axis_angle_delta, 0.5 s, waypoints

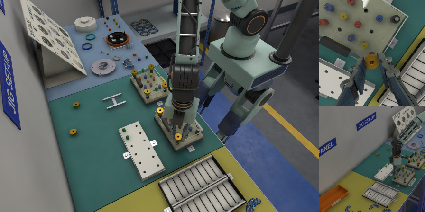R 455 194 87, 0 1 -100, -68 73 1, 25. Base. Camera 725 527 756, -32 -56 -77, -87 49 0

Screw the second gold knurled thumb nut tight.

position: 0.1 -0.1 0.0; rotation: 0.00 0.01 -1.00 57.2; gripper: 0.0
base: 0.0 0.0 0.0
